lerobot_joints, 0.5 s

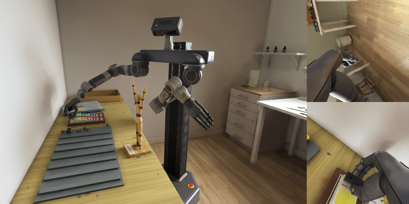R joints 90 83 -109 89 51 -42 53, 455 -538 64, 2 -2 -100, 84 -54 3, 17, tips 15 31 124, 24 63 125, 6 63 125, -10 42 56, -22 41 51. L joints -69 46 81 135 -95 -93 -35, 199 341 186, -70 29 -65, -58 -76 29, 96, tips 15 12 123, 21 -106 124, 4 -106 125, -13 -107 122, -28 -104 102. Torso joints 515. Base. Camera 1054 718 533, -74 -61 -27, -64 77 1
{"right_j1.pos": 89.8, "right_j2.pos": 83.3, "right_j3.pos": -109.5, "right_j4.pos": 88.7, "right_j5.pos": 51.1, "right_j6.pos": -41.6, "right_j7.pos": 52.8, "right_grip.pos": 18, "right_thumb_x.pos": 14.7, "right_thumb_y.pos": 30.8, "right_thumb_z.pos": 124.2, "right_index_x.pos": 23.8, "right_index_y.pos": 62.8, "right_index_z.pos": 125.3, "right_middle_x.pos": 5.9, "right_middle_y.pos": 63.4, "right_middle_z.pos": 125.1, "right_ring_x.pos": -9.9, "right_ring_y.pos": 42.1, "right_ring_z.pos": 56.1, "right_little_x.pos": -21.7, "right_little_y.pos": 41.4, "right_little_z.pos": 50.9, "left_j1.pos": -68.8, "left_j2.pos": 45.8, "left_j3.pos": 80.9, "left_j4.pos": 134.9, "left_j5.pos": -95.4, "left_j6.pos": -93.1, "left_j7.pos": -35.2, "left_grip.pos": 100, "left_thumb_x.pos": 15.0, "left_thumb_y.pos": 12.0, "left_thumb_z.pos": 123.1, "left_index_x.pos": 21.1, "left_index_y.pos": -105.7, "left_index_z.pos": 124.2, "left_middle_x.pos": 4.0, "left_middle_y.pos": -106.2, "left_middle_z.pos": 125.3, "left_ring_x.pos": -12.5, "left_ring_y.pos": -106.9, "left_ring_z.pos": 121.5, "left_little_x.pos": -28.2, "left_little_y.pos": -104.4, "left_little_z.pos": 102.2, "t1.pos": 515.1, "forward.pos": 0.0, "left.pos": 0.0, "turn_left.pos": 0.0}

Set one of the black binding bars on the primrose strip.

{"right_j1.pos": 89.6, "right_j2.pos": 81.8, "right_j3.pos": -110.0, "right_j4.pos": 87.8, "right_j5.pos": 49.6, "right_j6.pos": -41.1, "right_j7.pos": 53.2, "right_grip.pos": 3, "right_thumb_x.pos": 15.8, "right_thumb_y.pos": 44.3, "right_thumb_z.pos": 120.1, "right_index_x.pos": 22.7, "right_index_y.pos": 55.5, "right_index_z.pos": 123.2, "right_middle_x.pos": 5.6, "right_middle_y.pos": 57.1, "right_middle_z.pos": 122.9, "right_ring_x.pos": -10.0, "right_ring_y.pos": 42.3, "right_ring_z.pos": 55.8, "right_little_x.pos": -21.2, "right_little_y.pos": 41.0, "right_little_z.pos": 51.7, "left_j1.pos": -68.8, "left_j2.pos": 45.8, "left_j3.pos": 80.9, "left_j4.pos": 134.9, "left_j5.pos": -95.4, "left_j6.pos": -93.1, "left_j7.pos": -35.2, "left_grip.pos": 100, "left_thumb_x.pos": 15.0, "left_thumb_y.pos": 12.0, "left_thumb_z.pos": 123.1, "left_index_x.pos": 21.1, "left_index_y.pos": -105.7, "left_index_z.pos": 124.2, "left_middle_x.pos": 4.0, "left_middle_y.pos": -106.2, "left_middle_z.pos": 125.3, "left_ring_x.pos": -12.6, "left_ring_y.pos": -106.9, "left_ring_z.pos": 121.5, "left_little_x.pos": -28.2, "left_little_y.pos": -104.4, "left_little_z.pos": 102.2, "t1.pos": 515.1, "forward.pos": 0.1, "left.pos": 0.1, "turn_left.pos": 0.0}
